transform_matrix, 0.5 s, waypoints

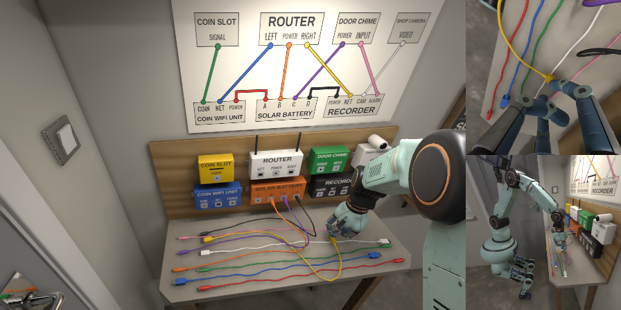R 447 -213 812, 4 0 -100, 100 -5 4, 29, tips 0 28 102, 17 10 147, -17 9 147. Base. Head -8 34. Camera 69 198 1428, 82 -11 -56, -13 -99 0
matrix: 0.051 0.998 0.044 0.447 0.999 -0.051 -0.002 -0.213 0.001 0.044 -0.999 0.812; gripper: 0.029; thumb: 0.000 0.028 0.102; index: 0.017 0.010 0.147; middle: -0.017 0.009 0.147
base: 0.000 0.000 0.000
head: -0.132 0.595

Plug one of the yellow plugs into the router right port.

matrix: 0.052 0.998 0.037 0.435 0.999 -0.052 0.000 -0.201 0.002 0.037 -0.999 0.782; index: 0.016 0.010 0.147
head: -0.131 0.597
